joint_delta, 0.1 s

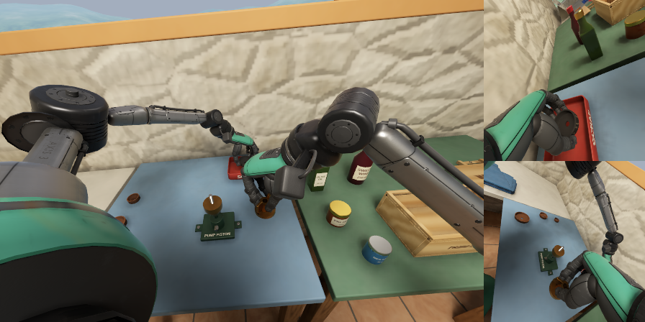R joints 74 5 -59 108 69 -86 5, 339 166 1023, 1 0 -100, 8 100 0, 9, tips 16 31 124, 21 53 125, 4 58 126, -13 51 122, -28 52 109. L joints -58 119 42 78 134 -36 -41, 590 378 888, 0 0 -100, -84 55 0, 48, tips 15 -14 124, 21 -77 125, 4 -78 125, -12 -72 122, -27 -73 109. Torso joints 237. Base. Camera 134 51 1303, 64 49 -59, 56 -83 -8

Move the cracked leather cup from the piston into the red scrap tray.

R501500500500500500500491t499518495i499494498m501489495r501499499l500500500 L486504507488508502489485t501486498i500508499m500505499l500500500 B500500500
